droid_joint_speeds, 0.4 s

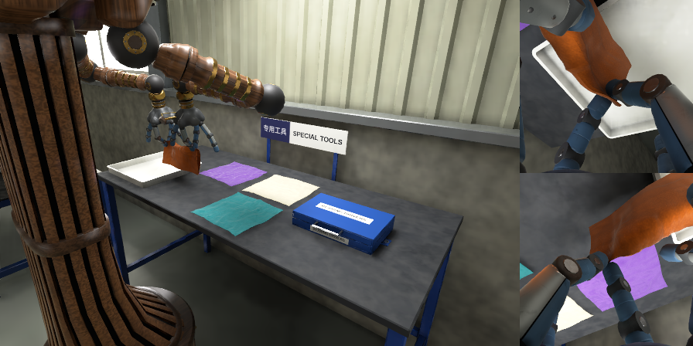R joints 24 68 -98 127 59 -97 84, 461 55 183, 15 5 -99, 93 32 16, 0, tips 0 -11 182, 115 0 177, 0 7 183, -116 0 177. L joints 69 77 -113 143 55 -88 97, 449 255 162, 16 6 -99, -93 -32 -17, 0, tips 0 13 178, 128 0 172, 0 -5 173, -116 0 177. Torso joints 420. Base. Camera -353 -1090 579, 69 63 -36, 68 -74 1

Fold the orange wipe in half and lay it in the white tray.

[-0.28, 0.03, 0.08, -0.26, -0.10, 0.06, 0.02, 1.00, 0.000, 0.000, 0.000, 0.000, 0.000, 0.000, 0.000, 0.000, 0.000, 0.000, 0.000, 0.000, 0.24, 0.13, -0.02, -0.10, -0.08, 0.22, -0.28, 1.00, 0.000, 0.000, 0.000, 0.000, 0.000, 0.000, 0.000, 0.000, 0.000, 0.000, 0.000, 0.000, -0.001, 0.000, 0.000, 0.000]
